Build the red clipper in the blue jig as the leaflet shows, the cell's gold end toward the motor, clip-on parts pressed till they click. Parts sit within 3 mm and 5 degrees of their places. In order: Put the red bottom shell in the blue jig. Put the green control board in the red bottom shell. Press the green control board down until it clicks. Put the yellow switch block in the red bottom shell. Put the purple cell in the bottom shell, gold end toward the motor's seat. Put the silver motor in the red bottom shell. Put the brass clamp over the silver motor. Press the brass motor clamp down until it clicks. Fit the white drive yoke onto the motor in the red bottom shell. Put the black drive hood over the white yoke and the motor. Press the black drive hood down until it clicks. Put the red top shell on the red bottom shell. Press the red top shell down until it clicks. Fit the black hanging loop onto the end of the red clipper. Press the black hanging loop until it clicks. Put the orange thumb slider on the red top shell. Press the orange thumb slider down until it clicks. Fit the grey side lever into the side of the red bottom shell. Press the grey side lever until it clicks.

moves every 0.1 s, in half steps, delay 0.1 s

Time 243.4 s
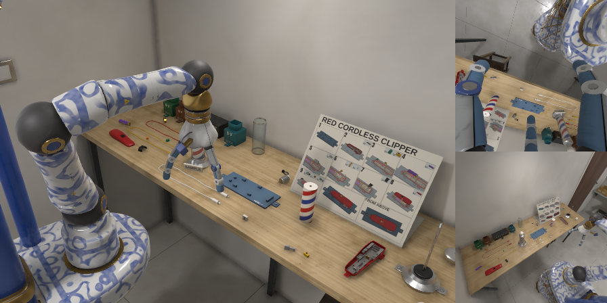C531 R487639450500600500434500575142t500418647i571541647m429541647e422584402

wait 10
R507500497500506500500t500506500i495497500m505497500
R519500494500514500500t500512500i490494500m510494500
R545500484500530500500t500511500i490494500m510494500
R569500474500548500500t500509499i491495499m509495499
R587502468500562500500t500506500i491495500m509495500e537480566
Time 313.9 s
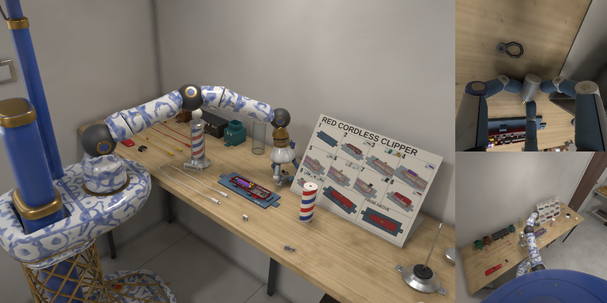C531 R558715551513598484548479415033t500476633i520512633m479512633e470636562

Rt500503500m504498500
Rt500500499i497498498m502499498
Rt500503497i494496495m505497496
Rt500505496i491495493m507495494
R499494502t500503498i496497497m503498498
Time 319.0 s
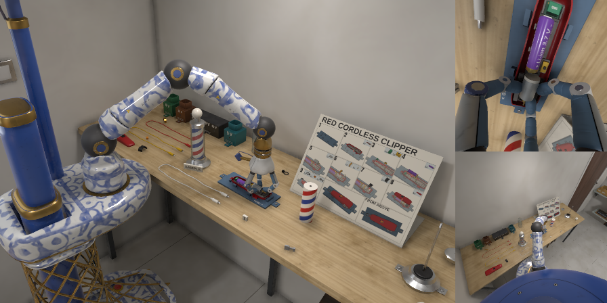C531 R534711531501600499583500556023t500477632i514509632m485508632e464609545

Ri501501500m499501500
Rt500498500i502501500m498501500
Rt500497500i503501500m498501500
Rt500496500i504502500m496502500
hold
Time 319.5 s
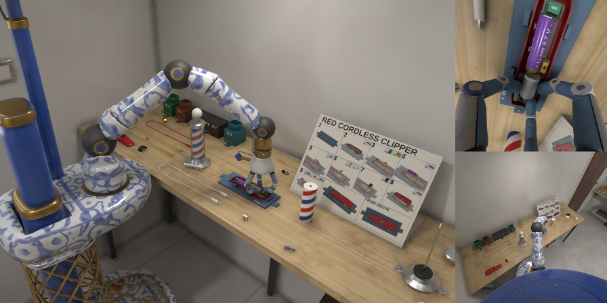C531 R534711531501600499583500556028t500474632i517511632m483509632e464609545

Rt500495501i505502501m495503501
Rt500500501
hold
Rt500502500i502501500
hold
Rt500501499i494496499m506497499
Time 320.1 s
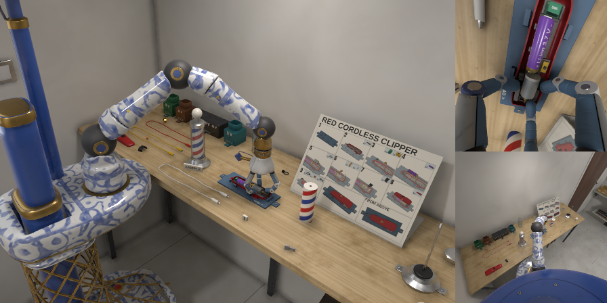C531 R534711531501600499583500556037t500471633i521512632m478512633e464609545

Rt500504498i491495498m509495497
R500490500t500503498i493496498m507496497
R500476500t500502500i506503501m496503501
R495446507500498500500m493504502
R489416517500494500500
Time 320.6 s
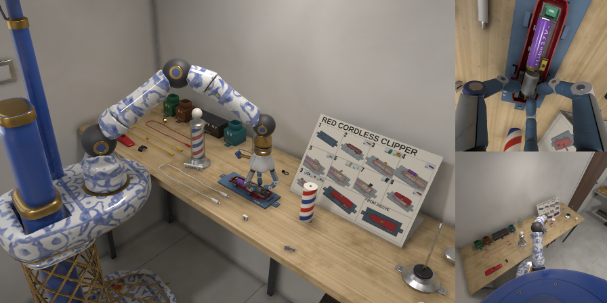C531 R534708531501600499583500556029t500474632i518510632m482510631e463608545

R472394541500486500500
R451388568499476502500
R432384589499468502500
R417382600499462502500
R409382605499460502500
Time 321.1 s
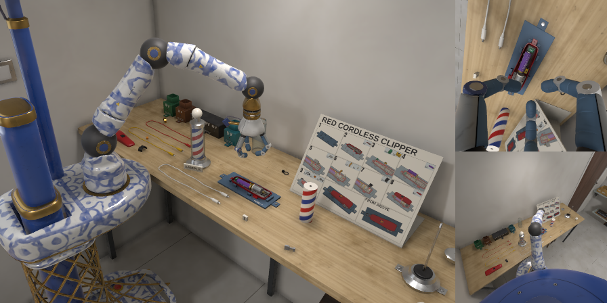C531 R522679547502600499570499572036t500474633i523513633m478513632e447593546

R404382604499460502500
R402382600501460503500
R401384599499460504500
R399386598499460504500
R399388598501460503500
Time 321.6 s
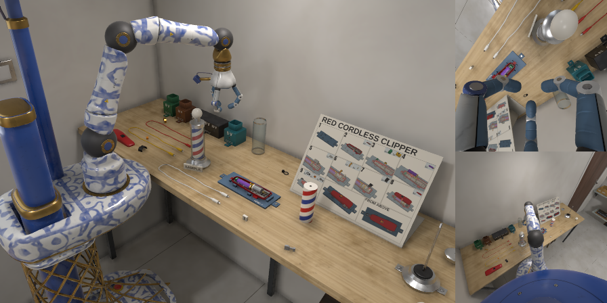C531 R496648574502600499539500592036t500474633i523513633m478513632e422580542

R398418595501460503500
R396460596501460503500
R398518600501460503500
R398566600499460502500
R402594600501460503500
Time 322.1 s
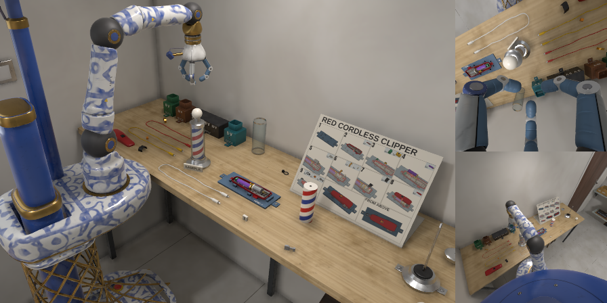C531 R468638600501600499503501600036t500474633i523513633m478513632e412577541

R404602601501460503500e488510545
R407604604502460501500
R409604608502460501500
R415604609502460501500
R419604614503460502500
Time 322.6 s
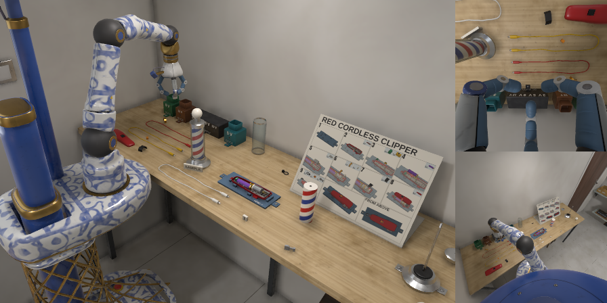C531 R443665627501600498467502594036t500474633i523513633m478513632e410581554

R425606621503460502500
R432606623503460502500
R439606628503460502500
R447604626504462501500
R461600609503468499500
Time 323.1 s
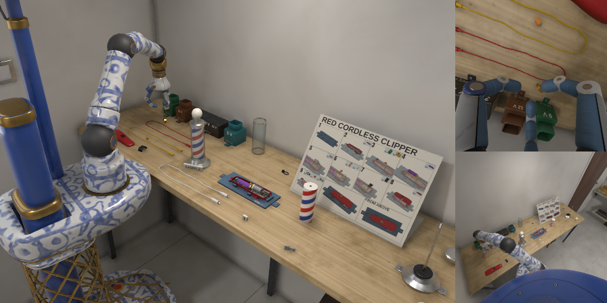C531 R424692659500600499435501576036t500474633i523513633m478513632e410599582

R474590584503478499500
R488564550504488501500
R497536522504494501500
R501514506
R502504501
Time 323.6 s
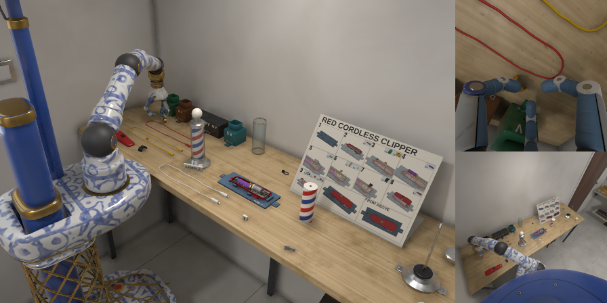C531 R419709675500600500424501565036t500474633i523513633m478513632e410622598

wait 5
R500498500
hold
hold
hold
R504500498503500492500t500498500i502501500m498501500
R507502493505498482500e470478491
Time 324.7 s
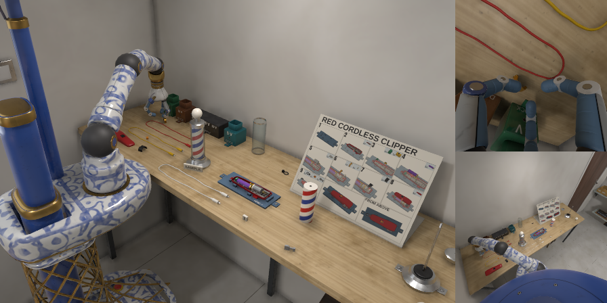C531 R419709675500600500424500565036t500474633i523513633m478513632e410622598

R507512490507498476500t500498500m498501500e458476491
R508524491510498475500
R506526495506498485500
R501520498
R502512501
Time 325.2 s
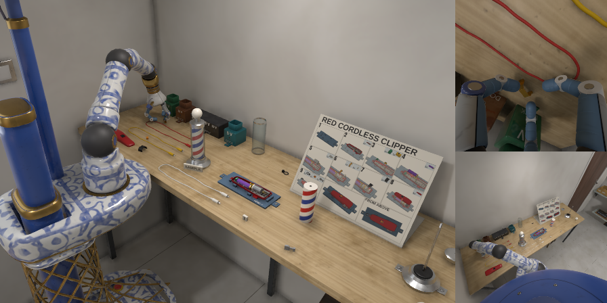C531 R422714673517598507424509564040t500472632i524514633m476514633e402617596

hold
R501500498
hold
Rt500504500i497499500m503499500
Rt500506500i496498500m504498500
Ri496498500m504498500
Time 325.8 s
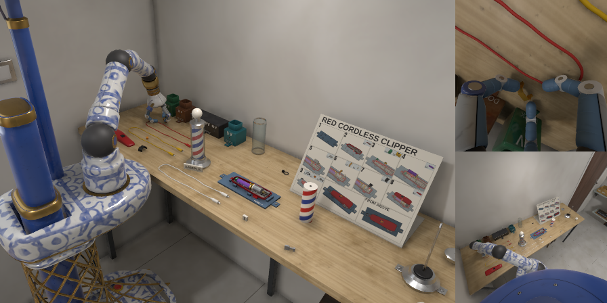C531 R422715673518598506424510564039t500473632i524514633m476514633e402618596

Rt500503500i496497500m504497500
Rt500498500i499500500m501499500
Rt500500499i498499499m503498498
R500498500t500501498i498499498m504498497
R500488500t500503499i497498498m504497498
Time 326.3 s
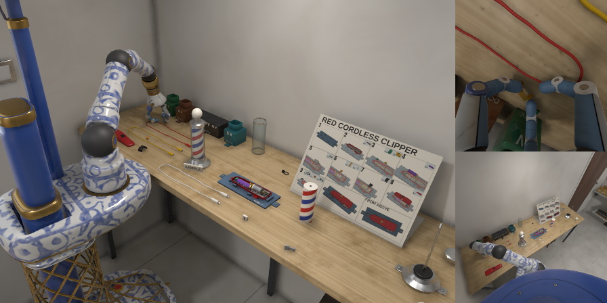C531 R422715673518598506424510564031t500476633i519512632m479512633e402618596

R501472498500502500500
R507440493502506501500
R519410484504516501500
R547402460505538503500t500503498
R572414438508560506500
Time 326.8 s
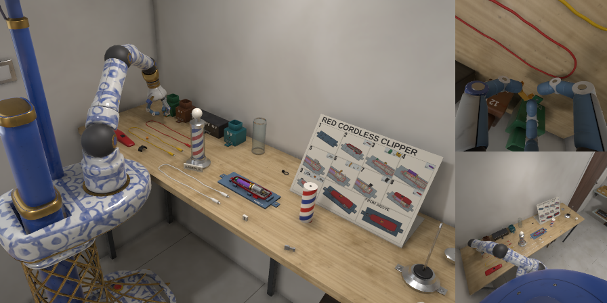C531 R424703672518598507428508568029t500476633i517510631m481513632e403611592

R592444422509576508500
R603474413510586510500
R608492409510590510500
R609498408512592508500e523472467
R607500408510590507500e521480473
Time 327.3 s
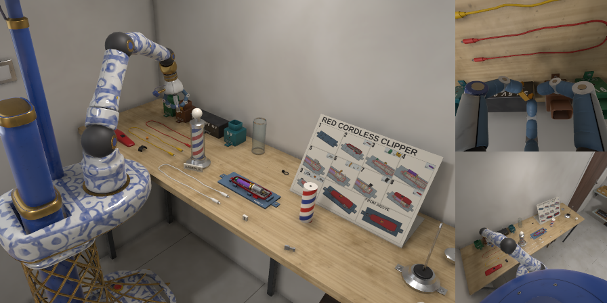C531 R448690651515599505489496599028t500476632i517510631m481513633e410597579

R605498407509590508500m502495498e529486476
R603500406509590508500
R603500403507590507500
R598500402505590506500
R597500401505590506500
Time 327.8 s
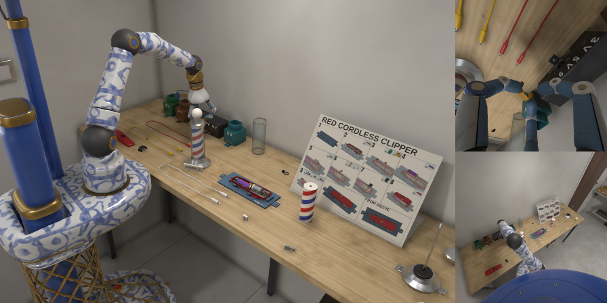C531 R477690626511599504568490573029t500476632i517510631m480512633e418593572

R593500399507590505500
R590500397507590505500
R587498395505590506500
R585498391504590505500e544518496
R578500386504590505500e544522496
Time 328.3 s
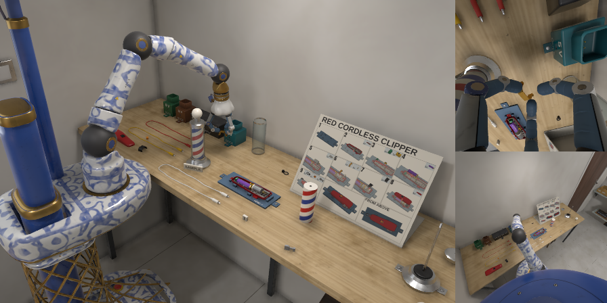C531 R502690599507600503600493496029t500476632i517510631m480512633e429595569

R572500384502590504500
R568500379502590504500
R563500373502592504500
R557500371501590506500
R550502367499590504500
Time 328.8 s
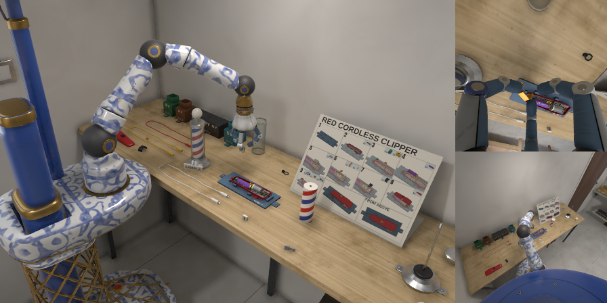C531 R521690567503600501563499422029t500476632i517510631m480512633e443601565

R544516365498588503500
R534532368499584502500
R525552393499566502500
R515564425499544502500e542542488
R506554463498524499500
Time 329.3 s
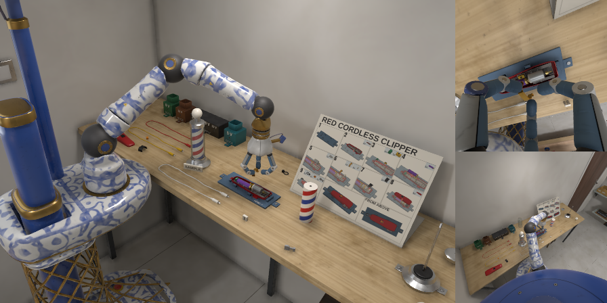C531 R532697533500600500491500400029t500476632i517510631m480512633e459610557

R502532487
R499512497
R500504500500500500500
hold
hold
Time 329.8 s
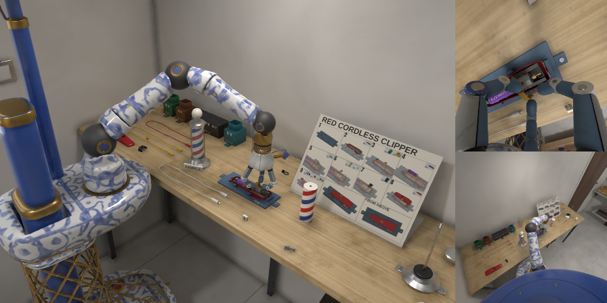C531 R533705528500600500480500402029t500476632i517510631m480512633e463614557

R502498508500506500500
R503502514500512500500
R503510509500510500500
R502516504
R500512500
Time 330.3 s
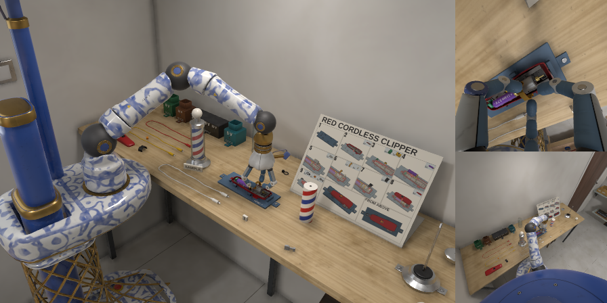C531 R534706530500600500474500403029t500476632i517510631m480512633e463616558

hold
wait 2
R500500500
R502502501
R502504501
R500504500
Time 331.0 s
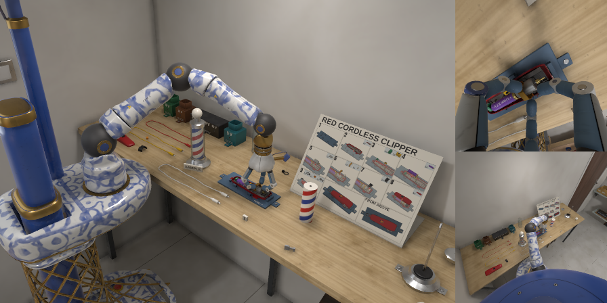C531 R534708530500600500474500403029t500476632i517510631m480512633e463616558

R498504499
hold
R499502502
R499502502
R500502500
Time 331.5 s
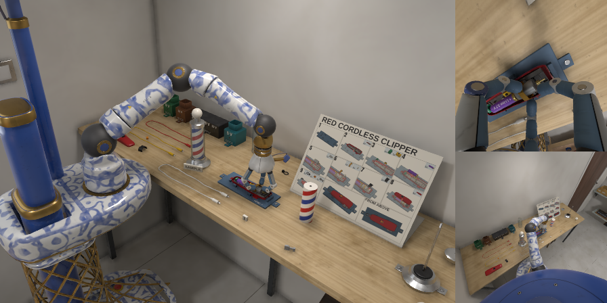C531 R534708530500600500474500403029t500476632i517510631m480512633e463617558

R502502497
R502504497
R500500500
hold
hold
